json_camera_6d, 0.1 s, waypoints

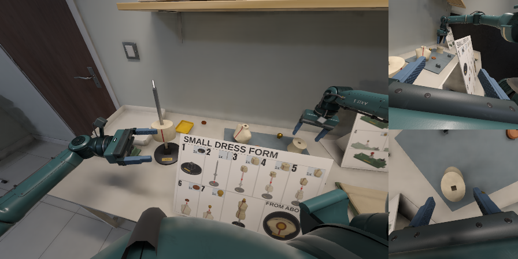R 534 28 620, 0 75 66, -86 -33 38, 80. L -143 47 428, 100 -4 6, 7 66 -75, 110. Base. Head -16 41. Camera 547, 0 -75 -66
{"right": {"position": [0.534, 0.028, 0.620], "rotation": [-0.510, 0.569, -0.646, -0.860, -0.334, 0.385], "gripper": 0.080}, "left": {"position": [-0.143, 0.047, 0.428], "rotation": [0.009, -0.753, -0.658, 0.073, 0.657, -0.750], "gripper": 0.110}, "base": [0.000, 0.000, 0.000], "head": [-0.279, 0.720]}

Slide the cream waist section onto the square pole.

{"right": {"position": [0.533, 0.050, 0.639], "rotation": [-0.511, 0.567, -0.646, -0.860, -0.334, 0.387], "gripper": 0.080}, "left": {"position": [-0.143, 0.047, 0.428], "rotation": [0.015, -0.748, -0.663, 0.069, 0.662, -0.746], "gripper": 0.110}, "base": [0.000, 0.000, 0.000], "head": [-0.273, 0.718]}
